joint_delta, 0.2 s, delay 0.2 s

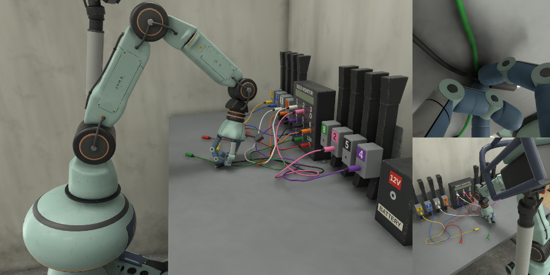R joints -8 14 110 -11 64 163, 352 12 3, -29 -18 -94, -80 -49 35, 15, tips 0 28 102, 7 2 133, -10 5 134. Torso joints 140. Base. Camera 202 -946 447, 9 94 -33, 99 -12 -6

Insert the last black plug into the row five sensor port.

R500502499500499500501t500500500i483494490m517491490
